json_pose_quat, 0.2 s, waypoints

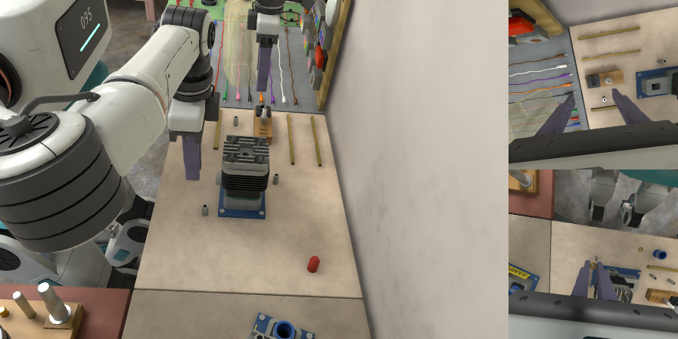R 337 -132 149, 0 0 -100, -1 100 0, 15. L 460 220 139, 0 0 -100, 0 -100 0, 86. Base. Camera 417 -621 644, 4 71 -70, 100 2 8
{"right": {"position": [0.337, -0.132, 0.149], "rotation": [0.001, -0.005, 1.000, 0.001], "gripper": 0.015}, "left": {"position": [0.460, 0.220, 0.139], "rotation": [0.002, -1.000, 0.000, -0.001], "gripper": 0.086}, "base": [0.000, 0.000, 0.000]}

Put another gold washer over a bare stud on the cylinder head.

{"right": {"position": [0.375, -0.119, 0.179], "rotation": [0.001, -0.006, 1.000, 0.000], "gripper": 0.006}}
